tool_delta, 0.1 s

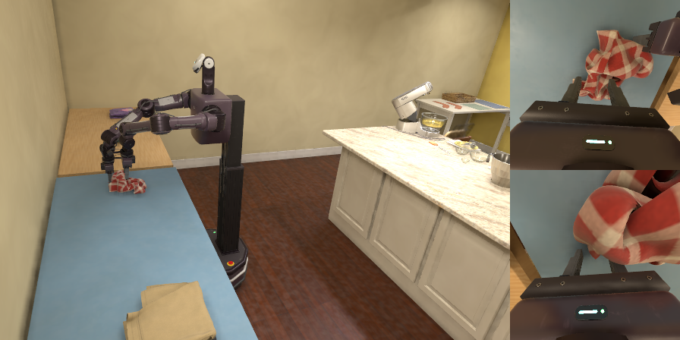R -792 1032 1915, 0 100 0, 38 0 -92, 46. L -656 927 1810, -12 99 10, -38 -14 91, 50. Base. Camera 1846, 3 42 91, 100 -8 0

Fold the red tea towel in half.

L500500502501499500500
